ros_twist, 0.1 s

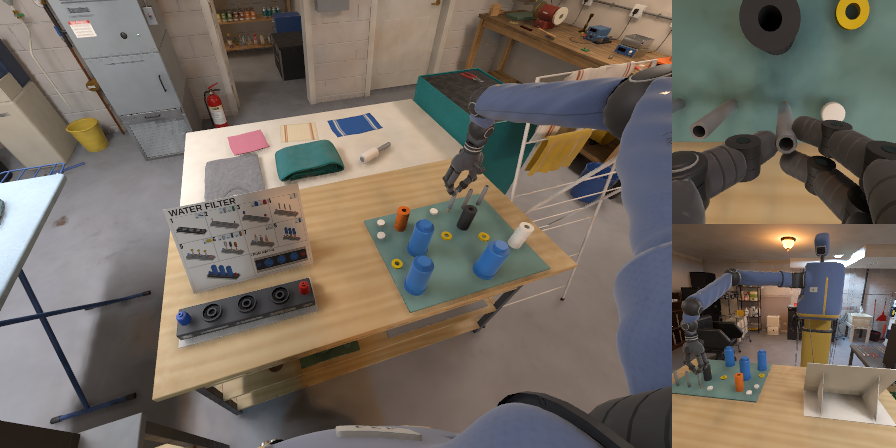R 903 -625 134, 0 0 -100, -9 100 0, 5, tips 0 -16 176, 15 16 178, -15 8 177. Head -9 48. Camera 137 -22 879, 66 -10 -75, -16 -99 0

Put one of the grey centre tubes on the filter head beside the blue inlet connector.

twist: {linear: {x: -0.002, y: 0.016, z: 0.125}, angular: {x: 0.00, y: 0.00, z: 0.00}}
gripper: {position: 0.000}
thumb: {thumb_x: 0.000, thumb_y: 0.000, thumb_z: 0.000}
index: {index_x: 0.000, index_y: 0.000, index_z: 0.000}
middle: {middle_x: 0.000, middle_y: 0.000, middle_z: 0.000}
head: {pan: 0.00, tilt: 0.00}
